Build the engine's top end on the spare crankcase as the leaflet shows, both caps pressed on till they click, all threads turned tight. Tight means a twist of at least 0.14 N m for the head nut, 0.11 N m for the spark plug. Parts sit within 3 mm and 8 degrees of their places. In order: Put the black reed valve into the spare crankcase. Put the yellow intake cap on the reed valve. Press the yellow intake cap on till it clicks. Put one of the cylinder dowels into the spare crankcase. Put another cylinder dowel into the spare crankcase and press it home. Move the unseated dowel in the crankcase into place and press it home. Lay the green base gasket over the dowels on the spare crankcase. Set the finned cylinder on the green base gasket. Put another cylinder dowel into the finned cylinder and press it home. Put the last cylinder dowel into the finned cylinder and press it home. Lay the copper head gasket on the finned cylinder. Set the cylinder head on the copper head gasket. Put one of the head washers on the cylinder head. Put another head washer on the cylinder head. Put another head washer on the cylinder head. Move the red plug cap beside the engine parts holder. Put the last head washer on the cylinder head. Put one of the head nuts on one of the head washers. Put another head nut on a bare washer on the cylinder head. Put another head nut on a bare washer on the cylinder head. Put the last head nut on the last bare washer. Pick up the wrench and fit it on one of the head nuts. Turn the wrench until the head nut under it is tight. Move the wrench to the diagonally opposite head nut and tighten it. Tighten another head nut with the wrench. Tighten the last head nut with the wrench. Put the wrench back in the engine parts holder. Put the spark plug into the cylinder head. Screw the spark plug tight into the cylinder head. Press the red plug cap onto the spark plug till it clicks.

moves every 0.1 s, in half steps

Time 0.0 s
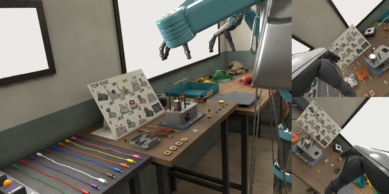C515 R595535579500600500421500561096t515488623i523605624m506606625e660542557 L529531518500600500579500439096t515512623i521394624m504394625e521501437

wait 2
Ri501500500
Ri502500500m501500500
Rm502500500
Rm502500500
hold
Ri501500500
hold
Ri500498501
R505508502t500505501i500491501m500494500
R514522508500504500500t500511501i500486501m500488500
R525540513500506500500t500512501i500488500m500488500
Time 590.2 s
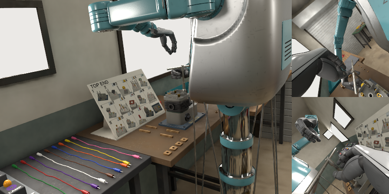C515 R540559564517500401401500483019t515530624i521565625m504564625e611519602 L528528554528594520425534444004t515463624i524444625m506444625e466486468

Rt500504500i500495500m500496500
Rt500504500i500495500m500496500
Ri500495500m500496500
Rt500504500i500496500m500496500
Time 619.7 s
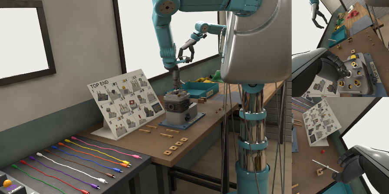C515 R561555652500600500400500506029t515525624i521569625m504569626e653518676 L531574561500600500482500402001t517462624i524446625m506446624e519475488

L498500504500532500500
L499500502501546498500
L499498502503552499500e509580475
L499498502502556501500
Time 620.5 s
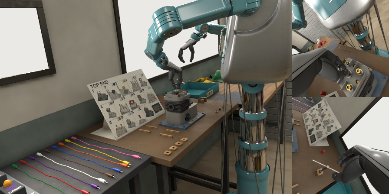C515 R561555653500600500400500506029t515525624i521569625m504569626e653518676 L530574562500600500411500455000t518462624i524446625m506447624e520496491

L502498501500606500500
L502498501500608500500
L502500501500608500500e508496591
L502498501499602502500
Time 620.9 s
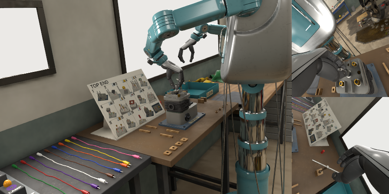C515 R561555653500600500400500506029t515525624i521569625m504569626e653518676 L530574562501600501404500530000t518462624i524446625m506447624e520497510

L500498500499568502500
hold
L501498498500506500500
hold
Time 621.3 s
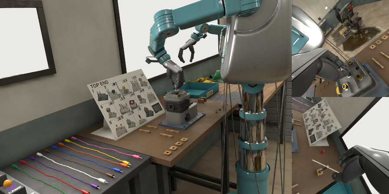C515 R561555653500600500400500506029t515525624i521569625m504569626e653518676 L530574562500600501418500557000t518462624i524446625m506447624e521496517

hold
L500500500
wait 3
Lt498490496i499505498m500503498
L501498498499502502500t500498500i500501500m500501500
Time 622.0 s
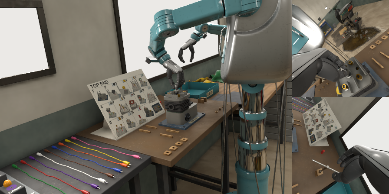C515 R561555653500600500400500506029t515525624i521569625m504569626e653518676 L530574562500600500418500557001t518462624i524446625m506447624e521496517

Lt500501500i500499500m500499500
L501500498500492500500t500501500i500499500m500499500
L501500498500456500500t500502500i500498500m500498500
L501500498500420500500t500502500i500497500m500497500e491506441
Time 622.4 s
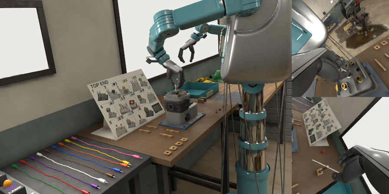C515 R561555653500600500400500506029t515525624i521569625m504569626e653518676 L531573562499600500408500539006t518465625i524444626m506445625e521497514

L499500497500400500500t500503500i500496500m500496500
L498500499501396498500i500497500e493500412
L500502500501396498500t500500499i500499500m500499500
L500500500500396500500t499500500i500499500m500499500
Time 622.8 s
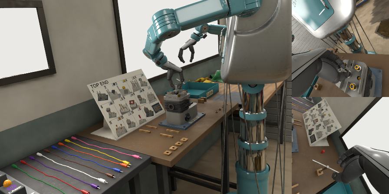C515 R561555653500600500400500506029t515525624i521569625m504569626e653518676 L530574562500600499406500466010t518466624i524440626m506442624e519497497

L500500500500396500500t498500500m501498501e508486412
L500500500503398499500t497501500i499499500
L500500500503414499500e508470442
L500498500500430500500m500499500
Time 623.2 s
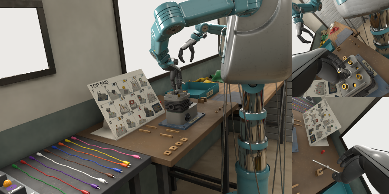C515 R561555652500600500400500506029t515525624i521569625m504569626e653518676 L530574562500600500447500415012t516467624i524440626m506440625e521493481

L499498502500438500500e497448492
L500500500500444500500e497452497
L504500500501450498500e503488488
L504500500501452498500e513532466
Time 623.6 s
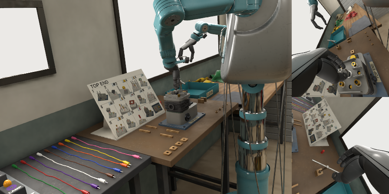C515 R561555653500600500400500506029t515525624i521569625m504569626e653518676 L531574562500600500483500401013t516467624i523439626m506439625e521486479

L502500501500452500500e520562454
L497500501500448500500
L496500500500430500500
L497500501499414502500
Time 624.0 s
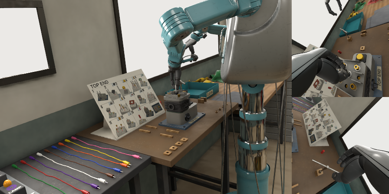C515 R561555653500600500400500506029t515525624i521569625m504569626e653518676 L531574562501600499519499402013t515467624i523439626m506439625e525499471

L497500501501402503500
L497498501501396503500
L499498502502394501500e506566560
L499500502500396500500t500499500i500503500m500502500
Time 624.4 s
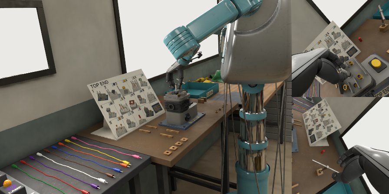C515 R561554653500600500400500506029t515525624i521569625m504569626e653518676 L530573562501600501585500447013t515467624i523440626m506439625e528514477

L499502502500396500500t500496500i500505500m500505500
L502502501497400501500i500506500e516560592
L504500502497434501500t500501500i500506500m500505500
L502500501497478501500i500506500m500505500
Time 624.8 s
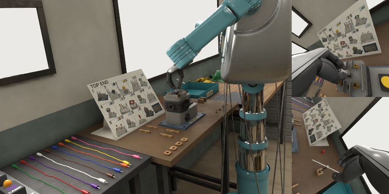C515 R561555653500600500400500506029t515525624i521569625m504569626e653518676 L531573562500600501600500500007t515466625i524445626m506444625e531525492

L500502500497532501500m500505500
L500502500500576500500t500495499i500503498m500501499
L503502499500600500500t501488497i499505497m500503497e483438416
L503500499500606500500t501482494i498507496m499505496
